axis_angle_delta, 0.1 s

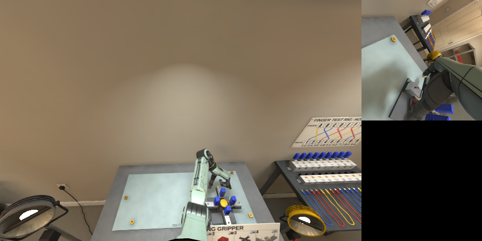R 565 -227 131, -42 -3 -91, 3 -100 2, 79, tips 19 -12 148, 20 120 150, 8 52 90, -13 49 79. Base. Camera 117 6 995, 80 5 -60, 7 -100 0

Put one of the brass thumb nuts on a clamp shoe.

position: 0.0 0.0 0.1; gripper: 7.7; thumb: 0.1 0.5 0.1; index: 0.0 0.1 0.0; middle: 0.0 0.0 0.0; ring: 0.0 0.0 0.0
base: 0.0 0.0 0.0
